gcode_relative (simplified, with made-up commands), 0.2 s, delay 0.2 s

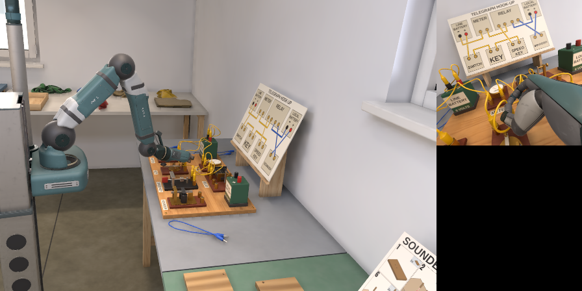R 602 145 88, 51 68 -53, 80 -60 0, 0, tips 19 40 105, 19 51 108, 6 45 63. Base. Camera 39 -1443 755, 39 86 -33, 92 -39 7

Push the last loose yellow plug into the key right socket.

G91 G1 X0.2 Y-0.2 Z2.6
M100 (thumb) 0.4 1.3 -0.5
M100 (index) 0.5 -0.4 -1.4
